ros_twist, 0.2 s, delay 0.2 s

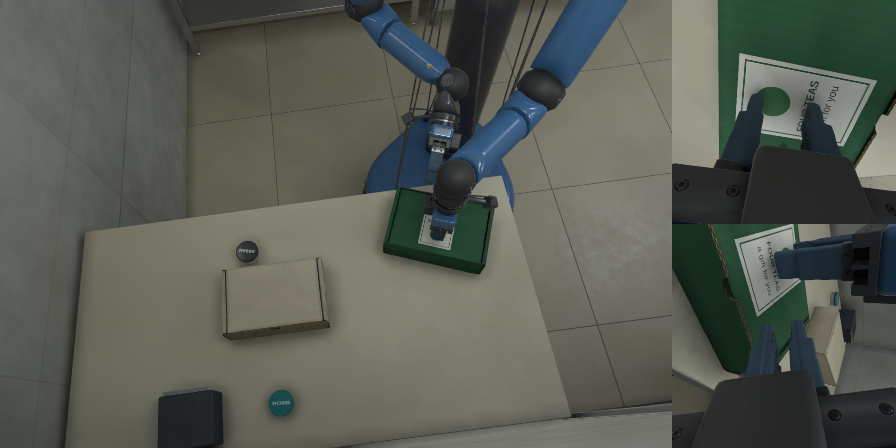R 405 -44 122, 88 0 -47, 47 0 88, 14. L 511 -2 93, 4 0 -100, -100 0 -4, 36. Base. Camera 981 -57 1159, -36 -16 -92, -26 96 -7

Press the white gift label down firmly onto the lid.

right_twist: {linear: {x: -0.008, y: -0.207, z: 0.061}, angular: {x: 0.00, y: 0.02, z: 0.01}}
right_gripper: {position: 0.053}
left_twist: {linear: {x: -0.005, y: -0.002, z: -0.036}, angular: {x: 0.01, y: 0.04, z: 0.00}}
left_gripper: {position: 0.036}
cmd_vel: {linear: {x: 0.000, y: 0.000}, angular: {z: 0.00}}
